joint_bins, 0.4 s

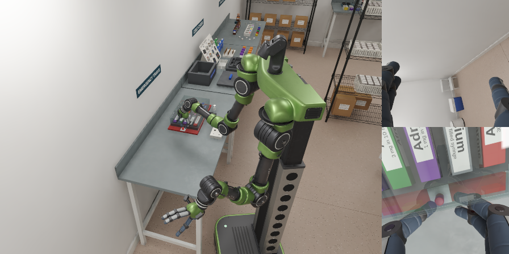R joints 51 13 88 14 -64 157, 433 -613 58, -2 0 -100, -87 50 2, 25, tips 0 -21 145, 12 21 146, -12 21 146. L joints 25 0 135 -1 -104 -2, 529 430 318, 86 40 -33, -31 -11 -94, 126, tips 0 75 145, 12 -74 147, -12 -74 147. Torso joints 736. Base. Camera 482 1107 1364, -5 -79 -61, -100 7 -2

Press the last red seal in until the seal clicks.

129 123 132 130 129 126 50 128 128 128 128 128 128 128 128 128 128 128 128 128 128 128 255 128 128 128 128 128 128 128 128 128 128 128 128 128
